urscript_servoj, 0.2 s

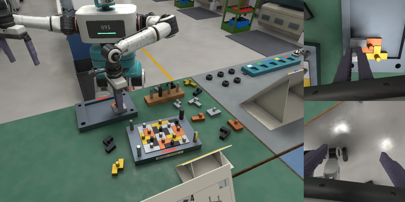R joints 126 73 -95 109 -69 114 -125, 360 -371 218, 0 0 -100, -26 -97 1, 128. L joints 105 18 -107 74 107 -82 -6, 537 91 68, 0 0 -100, -86 -51 0, 13. Torso joints 312. Base. Camera 1211 238 638, -78 0 -63, 2 100 -2
servoj([2.2002, 1.2670, -1.6636, 1.9025, -1.2099, 1.9890, -2.1795]) # right
rq_move(0) # right
servoj([1.8393, 0.3120, -1.8720, 1.2966, 1.8757, -1.4353, -0.1093]) # left
rq_move(229) # left
set_torso([0.312])
set_base([0.000, 0.000, 0.0000])

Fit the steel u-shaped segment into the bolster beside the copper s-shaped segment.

servoj([2.2005, 1.2679, -1.6635, 1.9035, -1.2098, 1.9891, -2.1793]) # right
servoj([1.8250, 0.3130, -1.8746, 1.3004, 1.8638, -1.4232, -0.1061]) # left
rq_move(255) # left
